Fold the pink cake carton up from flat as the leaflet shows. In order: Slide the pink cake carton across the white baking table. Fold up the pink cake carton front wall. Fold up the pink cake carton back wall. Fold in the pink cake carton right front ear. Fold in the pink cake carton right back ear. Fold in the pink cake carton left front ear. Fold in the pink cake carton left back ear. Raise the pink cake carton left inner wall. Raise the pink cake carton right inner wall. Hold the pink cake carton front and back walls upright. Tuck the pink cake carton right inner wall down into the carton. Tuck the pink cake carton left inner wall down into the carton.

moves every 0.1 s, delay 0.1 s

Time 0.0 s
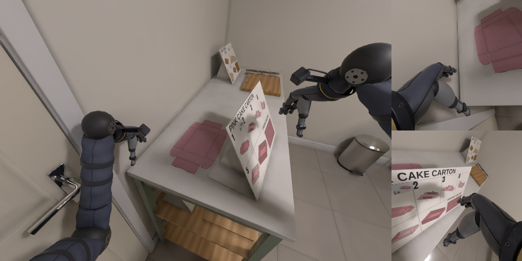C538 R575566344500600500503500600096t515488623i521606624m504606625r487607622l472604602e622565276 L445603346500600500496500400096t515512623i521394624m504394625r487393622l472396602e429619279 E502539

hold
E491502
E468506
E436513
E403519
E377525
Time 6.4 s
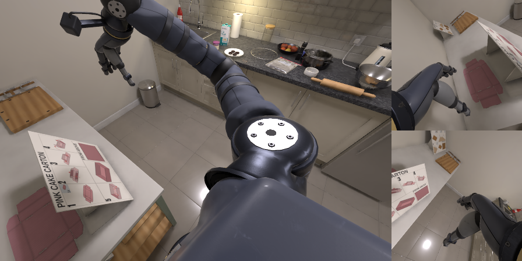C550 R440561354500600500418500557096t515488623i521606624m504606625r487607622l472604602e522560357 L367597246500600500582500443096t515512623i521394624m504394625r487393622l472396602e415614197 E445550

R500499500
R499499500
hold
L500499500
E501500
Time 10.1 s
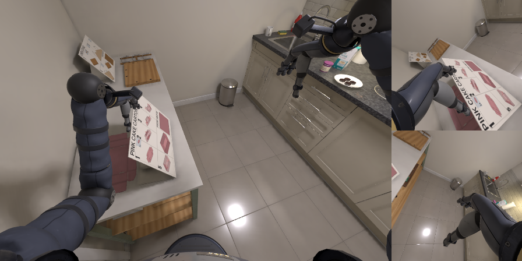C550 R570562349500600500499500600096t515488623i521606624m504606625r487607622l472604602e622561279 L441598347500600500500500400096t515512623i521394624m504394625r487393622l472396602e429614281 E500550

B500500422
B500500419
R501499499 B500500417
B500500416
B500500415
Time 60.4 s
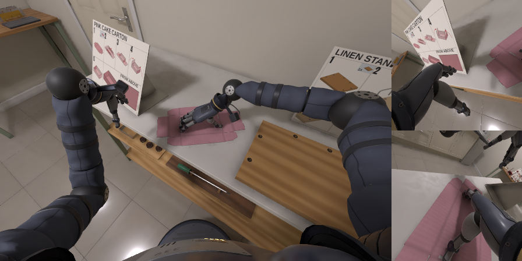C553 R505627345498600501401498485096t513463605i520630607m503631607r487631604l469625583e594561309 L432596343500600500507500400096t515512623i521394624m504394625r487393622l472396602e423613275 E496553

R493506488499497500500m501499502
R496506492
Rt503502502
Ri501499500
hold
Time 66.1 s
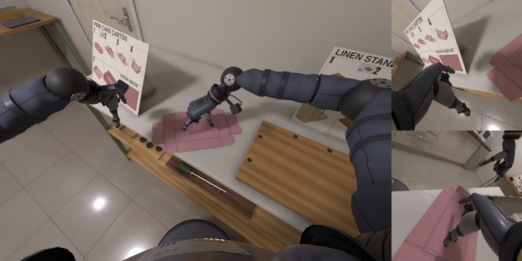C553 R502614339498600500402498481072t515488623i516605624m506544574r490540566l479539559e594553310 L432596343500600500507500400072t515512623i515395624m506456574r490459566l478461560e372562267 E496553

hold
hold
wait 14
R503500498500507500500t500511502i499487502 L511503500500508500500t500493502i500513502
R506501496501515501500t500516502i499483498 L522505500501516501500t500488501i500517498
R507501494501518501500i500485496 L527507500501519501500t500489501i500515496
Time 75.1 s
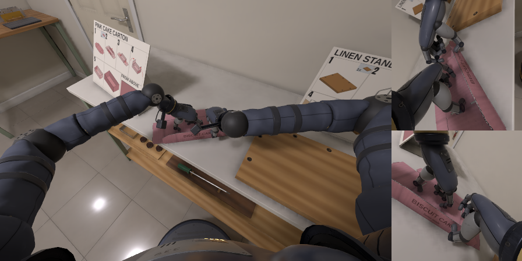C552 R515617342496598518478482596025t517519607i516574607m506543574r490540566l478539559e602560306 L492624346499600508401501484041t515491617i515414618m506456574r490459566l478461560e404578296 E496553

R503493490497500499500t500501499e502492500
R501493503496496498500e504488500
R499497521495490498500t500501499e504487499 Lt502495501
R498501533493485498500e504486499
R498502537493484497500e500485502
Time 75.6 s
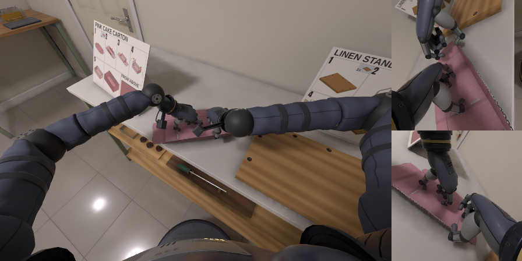C552 R515614341497599514471486595024t517520607i516574607m506543574r490540566l478539559e604556305 L492624346499600508401501484041t515491616i515414618m506456574r490459566l478461560e405578296 E496553

R498502537494484498500e496486504
R498502537494484498500 Li501499502
R497504542494486498500 Li501500502
R495509547494490497500
R494517547494494497500
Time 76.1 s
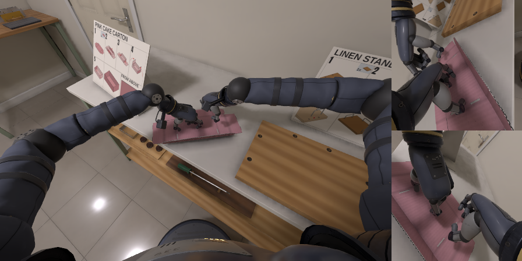C552 R513614361501600500443500582024t517520606i516574607m506543574r490540566l478539559e597549310 L492624346500600508401501484042t515492616i515415618m506456574r490459566l478461560e404578296 E496553

R495525542495497497500
R497529529
R499528514e489511504
R501520504 Lt502494502
R501510502
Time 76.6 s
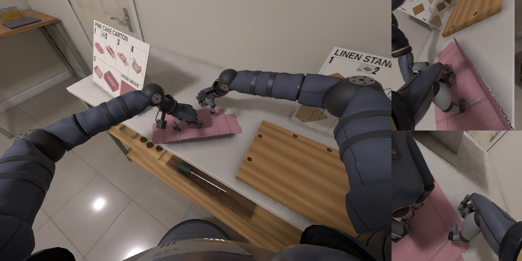C552 R511625375505600495440507580024t517520606i516574607m506543574r490540566l478539559e588554314 L492624346500600508401501484042t515492616i515415618m506456574r490459566l478461560e405578296 E496553

R501505503 Lt502493501
hold
hold
R501503503499500500500
hold
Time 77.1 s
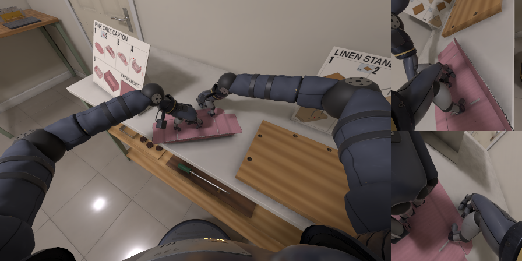C552 R512626375505600495440507580024t517520606i516574607m506543574r490540566l478539559e587555314 L492624346500600508401501484041t515492617i515415618m506456574r490459566l478461560e404578296 E496553

R502504501 Lt502493501
R503504499499500500500
R503504498
R502503498498500500500
R501499499494500496500i500498500
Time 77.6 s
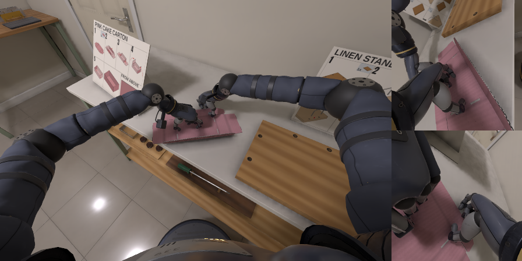C552 R512626373504600495440507580025t517520606i516576607m506543574r490540566l478539559e589555314 L492624346500600508401501484041t515492617i515414618m506456574r490459566l478461560e404578296 E496553

R501494500489500493500i501496500 Lt502492501
R500491500487500491500i501493499
R500490499486500490500i501492499
R500490498487499491500i502490498
R500491497488499492500i502489497
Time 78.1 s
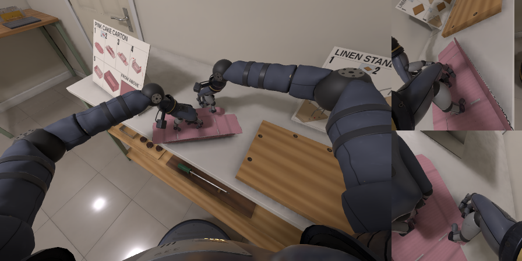C552 R513620371519595474444532576027t517520606i515580609m506543574r490540566l478539559e579550317 L492624346500600508401501485041t515491616i516414618m506456574r490459566l478461560e405578295 E496553

R500496497i502488496
Ri502487496 L499524500
R500504498498499499500i502489497
Li499501501
Ri501493500
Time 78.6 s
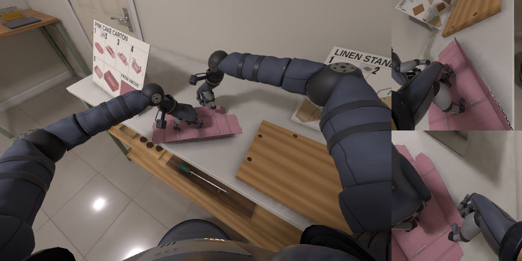C552 R513617371523592469445538574022t517520606i517570605m506543574r490540566l478539559e576549318 L492624346500600508401501485041t515491616i516414618m506456574r490459566l478461560e405578296 E496553

hold
Ri500497502
R502504497496499498500i500499503
R502501493494499497500i500500503
R503500488i500500503
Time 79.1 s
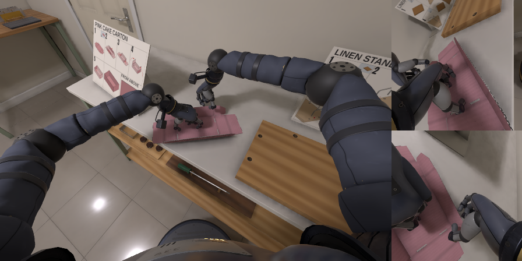C552 R513616369525591467446542573021t517520606i517569606m506543574r490540566l478539559e575548318 L492624346500600508401501485041t515491616i515414618m506456574r490459566l478461560e405578296 E496553

R504501484498500499500i500501503e512492497 Le501509496
R505504482502500501500i499502504
R506508482504499503500i499504504 Lt503492501i500502501
R506512483506499505500i499506504
R506515486507500506500i498508504
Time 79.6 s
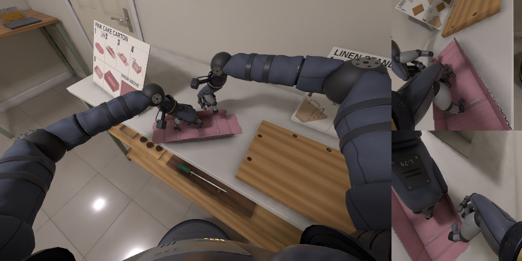C552 R514615360521594473444534575020t517520606i518568607m506543574r490540566l478539559e586545316 L492624346500600508401501485041t514491616i515414618m506456574r490459566l478461560e405578296 E496553

R506517489507500506500i498509504
R503513491507500506500i499504501
R501508497504500504500 Lt504491501i500502502
R499502506i500500499
R498497514498500499500i501498499
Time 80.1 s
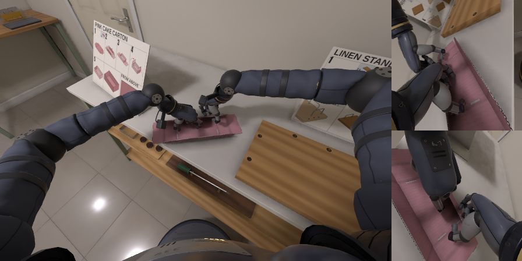C552 R515619356512598483442521578025t517520606i516577610m506543574r490540566l478539559e594548312 L492624346500600508401501485041t514492617i515415618m506456574r490459566l478461560e404578296 E496553

R498496518496500498500
R498497519i501498499e487494506
R498498520i500497498e489496505
R498491519501499501500
R499481518502500502500
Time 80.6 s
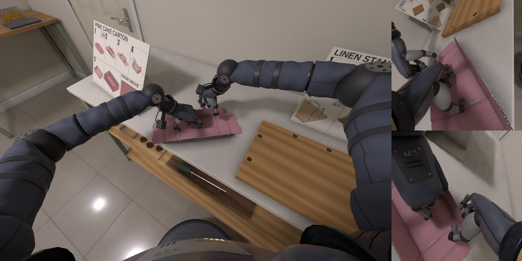C552 R514615364514597481441524578024t517520606i516574607m506543574r490540566l478539559e589546314 L492624346500600508401501485041t515491616i515414618m506456574r490459566l478461560e405578296 E496553

R499483513502500502500
hold
hold
R501503504
hold
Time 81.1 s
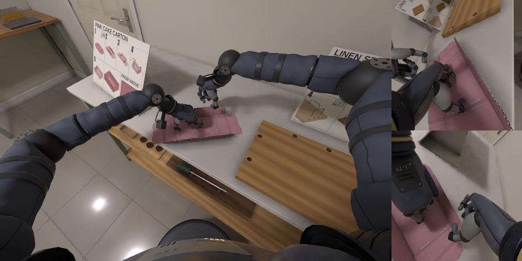C552 R513610367512598483441521578023t517520606i516573607m506543574r490540566l478539559e589544314 L492624346500600508401501485041t515491617i515414618m506456574r490459566l478461560e405578296 E496553

Lt504491501
hold
R501505506
R501506507 Lt505491501
R501505507
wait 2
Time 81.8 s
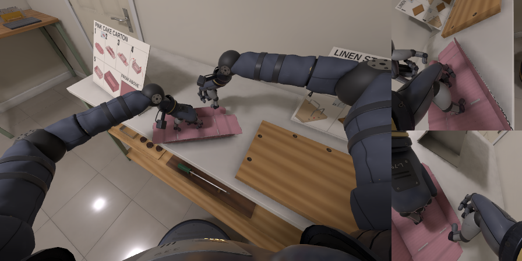C552 R514611368512598483441521578023t517520606i516573607m506543574r490540566l478539559e588545314 L492624346500600508401501485041t515492617i515414618m506456574r490459566l478461560e405578296 E496553

hold
R506503497500492501500t499493504i499508505 L499508500497499501500t505493505i499496508
R512503491500485502500t498489510i499510510 L500495501497498501500t504495508i500497509
R516502489500482503500 L500492502498492500500t502501507i501497507
R515501487501481503500i499505505 L500495502498485500500t498509503i500496502
R514500484501481503500t499499502 L498494501498482499500t499510500i500497499
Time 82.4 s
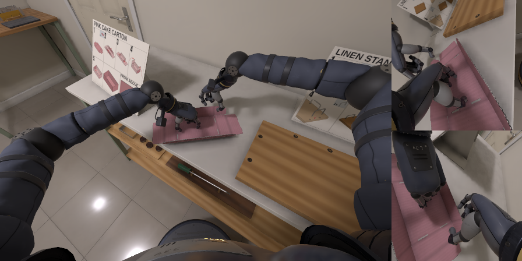C553 R518611362513598486425519564039t515510616i515584617m506543574r490540566l478539559e596547308 L492621344499600505403500477040t519488625i515411627m506456574r490459566l478461560e403577294 E496553

R514500484500482503500t500499501 L497494500498481499500t498509499
R514500486500482503500e516503490 L498496501498481499500t497505499
R514502486500481503500 L499498502499482499500e497498499
R514501486500481503500 L499498502499482500500
R514501485500482503500 L499498501499482500500
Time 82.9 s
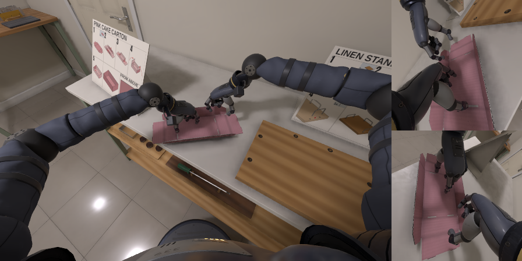C553 R525611355511599491408514537041t515508617i514586618m506543574r490540566l478539559e604549304 L491619345500600501415501448051t515498624i515408626m506456574r490459566l478461560e401576293 E496553

R515501485501482503500 L499500499500482500500
R515501485500481503500 L500500500500482500500
R514500486500481503500 L500500500500482500500
R514501487500482503500 L499501500500482500500
R514501486501482502500 L499501500500482500500
